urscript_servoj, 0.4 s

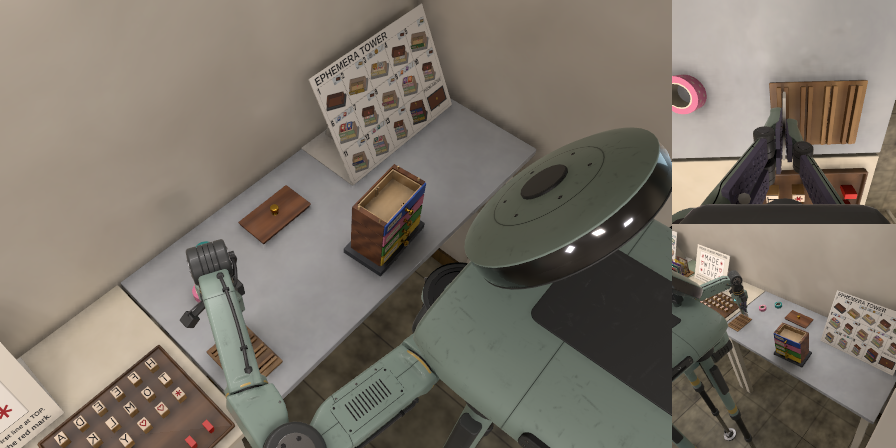R joints -89 94 81 116 -97 -96 66, 602 224 867, 0 0 -100, -100 7 0, 2. Torso joints 621. Base. Camera 56 503 2005, 39 -44 -81, -74 -67 0
servoj([-1.5479, 1.6441, 1.4197, 2.0176, -1.7009, -1.6781, 1.1568])
rq_move(251)
set_torso([0.621])
set_base([0.000, 0.000, 0.0000])

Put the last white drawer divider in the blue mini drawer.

servoj([-1.4628, 1.7250, 1.2925, 2.1312, -1.8362, -1.7323, 1.1874])
rq_move(254)
set_base([0.000, 0.000, -0.0001])
